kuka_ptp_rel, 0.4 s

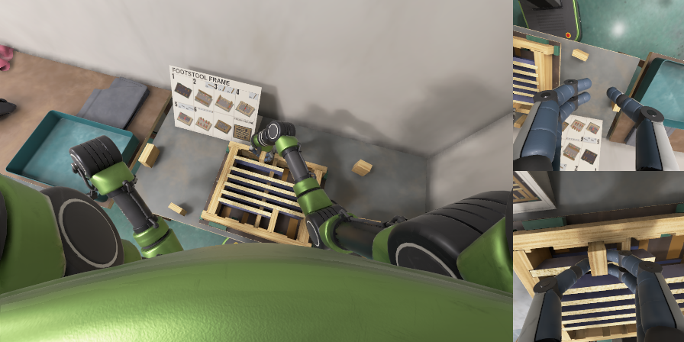R joints -19 7 81 32 -68 119, 500 -27 897, -2 -4 -100, -30 -95 5, 18, tips 0 -18 144, 12 17 146, -12 18 146. L joints 31 -14 140 -30 -97 -141, 304 419 1114, 0 0 -100, 15 99 0, 22, tips 0 21 146, 12 -18 146, -12 -19 147. Torso joints 799. Base. Head 0 69. Camera 89 1 1778, 36 0 -93, 0 -100 0

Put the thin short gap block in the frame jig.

R: PTP_REL {A1 0.13, A2 0.40, A3 -3.35, A4 1.38, A5 2.45, A6 -2.08}
R: GRIP(2.8)
R: SET_thumb({thumb_x 0.0, thumb_y -5.6, thumb_z 3.1})
R: SET_index({index_x 0.0, index_y 4.3, index_z 1.8})
R: SET_middle({middle_x 0.0, middle_y 3.5, middle_z 0.7})
L: GRIP(21.5)
